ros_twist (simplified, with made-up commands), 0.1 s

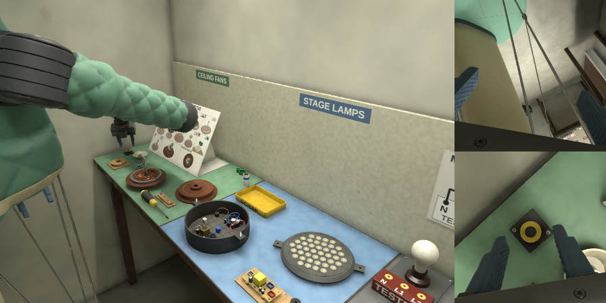R 759 318 59, 28 22 -93, 63 -78 0, 50. L 244 278 -8, -16 -65 -74, 51 -70 50, 110. Base. Camera -296 -895 679, 79 46 -41, 50 -87 -2

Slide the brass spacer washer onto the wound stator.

right_twist: {linear: {x: 0.005, y: 0.005, z: -0.025}, angular: {x: 0.00, y: 0.00, z: 0.00}}
right_gripper: {position: 0.050}
left_twist: {linear: {x: 0.000, y: 0.000, z: 0.000}, angular: {x: 0.00, y: 0.00, z: 0.00}}
left_gripper: {position: 0.110}
cmd_vel: {linear: {x: 0.000, y: 0.000}, angular: {z: 0.00}}
